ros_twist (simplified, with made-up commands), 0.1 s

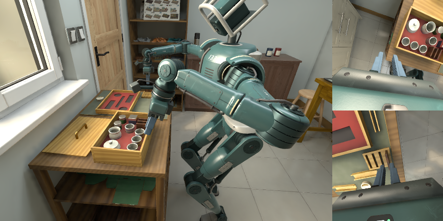R 452 -412 102, 0 0 -100, -10 -99 0, 14. L 387 378 232, 34 0 -94, -1 -100 -1, 26. Base. Camera 338 880 578, -2 -87 -49, -100 1 1

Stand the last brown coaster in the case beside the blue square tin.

right_twist: {linear: {x: 0.000, y: 0.000, z: 0.000}, angular: {x: 0.00, y: 0.00, z: 0.00}}
right_gripper: {position: 0.014}
left_twist: {linear: {x: 0.000, y: 0.000, z: 0.000}, angular: {x: 0.00, y: 0.00, z: 0.00}}
left_gripper: {position: 0.026}
cmd_vel: {linear: {x: 0.000, y: 0.000}, angular: {z: 0.00}}
